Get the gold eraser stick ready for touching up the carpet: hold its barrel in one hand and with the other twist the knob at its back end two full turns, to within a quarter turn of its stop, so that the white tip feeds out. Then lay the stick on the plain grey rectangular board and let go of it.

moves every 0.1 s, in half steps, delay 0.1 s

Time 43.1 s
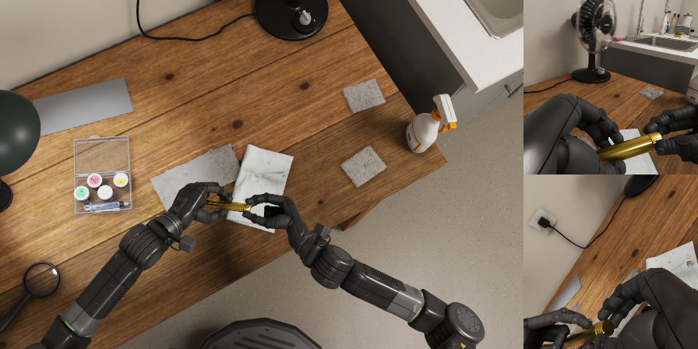C572 R520812329403520517523533592013t515531625i524559626m506559626r490540566l478540559e630811264 L506814331572569510491523403012t514468624i524440625m506443625r490457556l478458550e422808243

Rt501512497i499499499m500497498r500500498l501500498
Rt502514496i499498498m500496498r500500497
Rt502511497i499496499r500500497l501500497
R503498499490502502500i499495498m499494497r500500497
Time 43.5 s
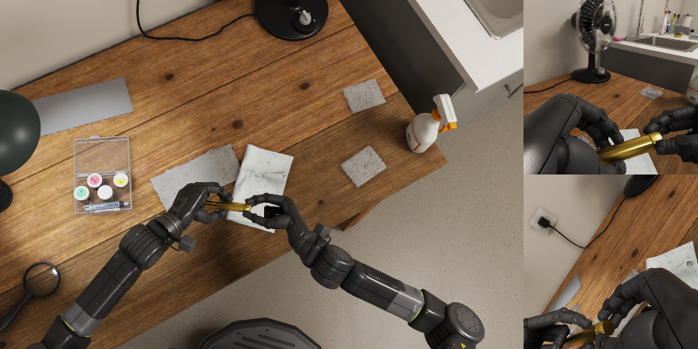C572 R520812329403520517523533592011t515533624i524559625m507559626r490540564l479540558e630811264 L506814331572569510491523403012t514468624i525440625m506443625r490457556l478458550e422808243

R502498501468506506500r500500497l500500498
R502498501438512511500t501511497r500500497l500500498
R502498501411518516500m500495498r500500497l500500498
R503498499394522518500t502512497r500501497l500501498
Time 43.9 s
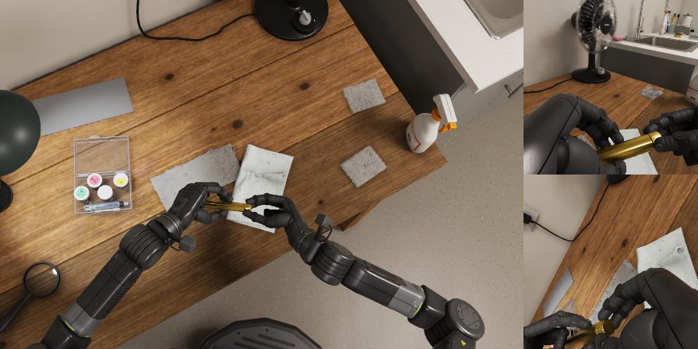C572 R520812329403519517524552582010t515533624i524559625m506559625r490540561l479540555e629809267 L506814331572569510491523403012t514468624i525440625m506443625r490457556l478458550e422808243

R501498498385522518500m500494498l500501498
R501498498385522520500r500501498l500501498
R503498499385522520500
R503498499385522520500 Lt501484495m500508495
